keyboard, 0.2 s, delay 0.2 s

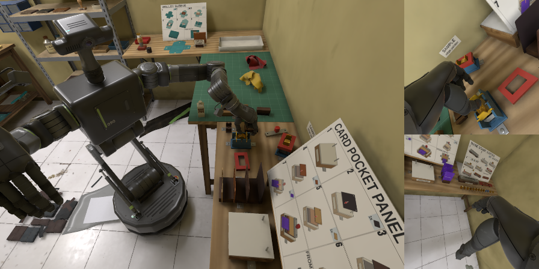R -343 335 216, 0 100 0, 74 0 -68, 96, tips 15 -12 123, 21 106 124, 4 106 125, -13 107 122, -28 104 102. L 146 611 609, 8 100 -1, -95 8 29, 23, tips 15 -21 125, 15 -74 126, 6 -44 73, -10 -41 65, -21 -39 59. Base. Camera 710, -5 71 71, 100 7 0

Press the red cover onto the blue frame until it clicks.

L> a2 s8 e8 z40 thumb 0 11 -1 index 0 -12 -1 middle 0 0 1
